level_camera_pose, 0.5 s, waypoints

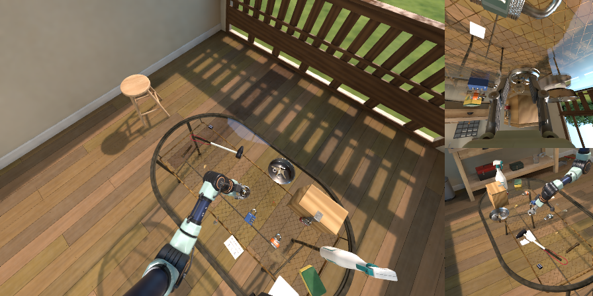R 97 800 97, 56 82 -10, 19 -1 98, 40. Base. Camera 842, 0 92 40, 100 0 0
R524700274556582490519499598040 B500500500

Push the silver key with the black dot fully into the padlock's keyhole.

R523699274555583489520500598050
